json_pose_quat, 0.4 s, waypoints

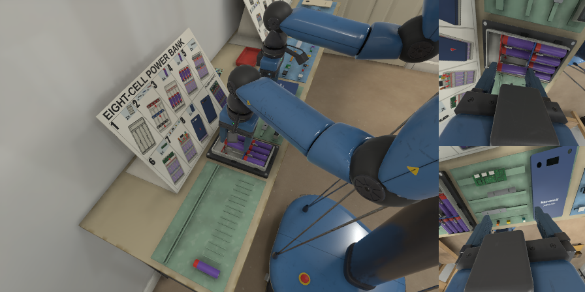R 421 -217 103, 0 0 -100, 0 -100 0, 94. L 448 15 67, 11 0 -99, -99 1 -11, 64. Base. Camera 270 422 626, 30 -53 -79, -91 -42 -7
{"right": {"position": [0.421, -0.217, 0.103], "rotation": [0.000, 1.000, 0.000, 0.000], "gripper": 0.094}, "left": {"position": [0.448, 0.015, 0.067], "rotation": [0.041, -0.703, 0.709, -0.040], "gripper": 0.064}, "base": [0.000, 0.000, 0.000]}

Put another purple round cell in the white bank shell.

{"right": {"position": [0.421, -0.217, 0.104]}, "left": {"position": [0.450, 0.009, 0.063], "rotation": [0.044, -0.703, 0.708, -0.043], "gripper": 0.054}}
